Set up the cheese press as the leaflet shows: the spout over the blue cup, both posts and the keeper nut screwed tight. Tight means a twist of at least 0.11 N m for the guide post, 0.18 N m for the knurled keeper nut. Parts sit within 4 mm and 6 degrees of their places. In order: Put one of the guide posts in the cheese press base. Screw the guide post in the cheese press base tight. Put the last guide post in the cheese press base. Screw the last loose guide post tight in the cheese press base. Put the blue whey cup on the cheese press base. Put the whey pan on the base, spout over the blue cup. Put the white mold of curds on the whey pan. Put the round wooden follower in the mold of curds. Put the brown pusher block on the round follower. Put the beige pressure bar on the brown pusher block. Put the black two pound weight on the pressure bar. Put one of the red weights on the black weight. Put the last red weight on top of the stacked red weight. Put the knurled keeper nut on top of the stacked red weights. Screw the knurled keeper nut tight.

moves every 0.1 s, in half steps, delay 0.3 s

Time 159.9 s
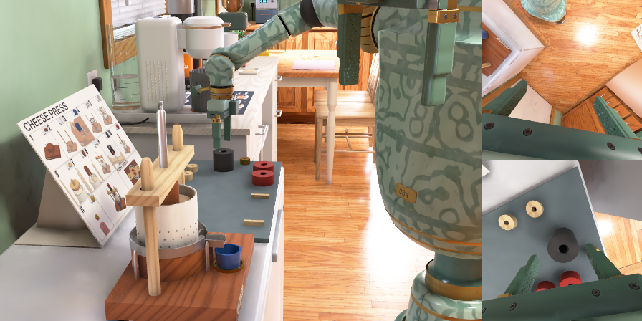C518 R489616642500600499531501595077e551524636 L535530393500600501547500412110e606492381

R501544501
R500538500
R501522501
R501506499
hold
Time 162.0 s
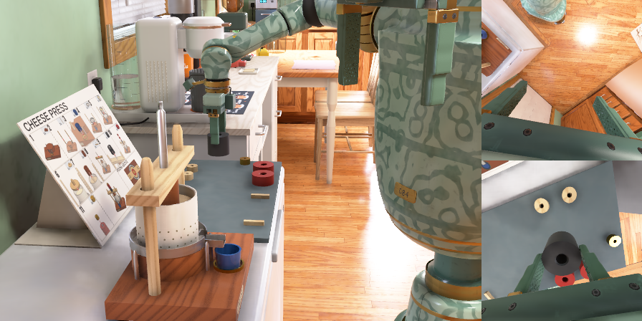C518 R487607621500600501523499597057e552524636 L535530393501600501547500412110e606492381

R486440402499490501500
R486440402499490501500
R486438405499492501500
R486438405499492501500
R488440404499492501500
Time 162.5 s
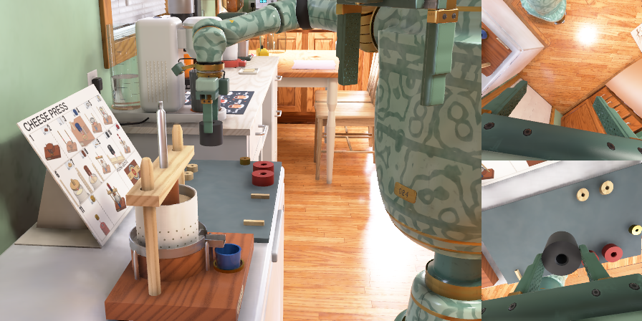C518 R483592597500600501515499599057e545525634 L535530393501600501547500412110e606492381

R488440404500492500500
R488440404500490500500
R488440404497490500500e430498445
R488440404497492500500e432490438
R487438406499492501500e436486437
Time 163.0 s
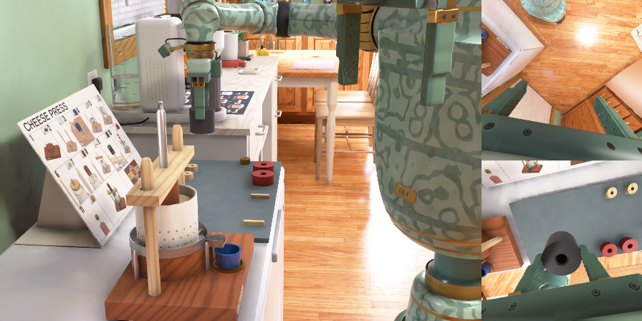C518 R479578572500600501508499600057e529529626 L535530393500600500547500412110e606492381

R489440405499492501500e438480427
R489440405500492500500
R489438405500490500500
R490440406499490501500
R489440405499490501500
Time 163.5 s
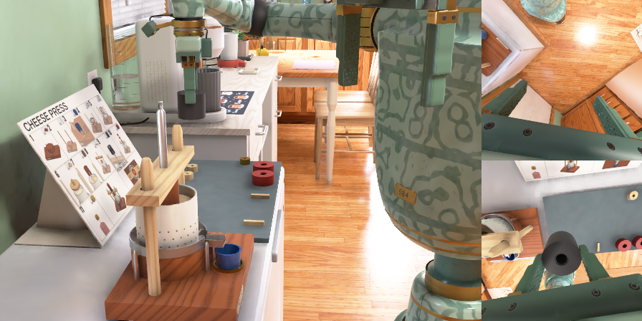C518 R475563547500600500500500600057e512527609 L535530393501600501547500412110e606492381

R490440406500492500500
R490440406500492500500e479446412 Le500502500
R489440408499490501500e486442408
R487440406500488503500
R489444405500484503500
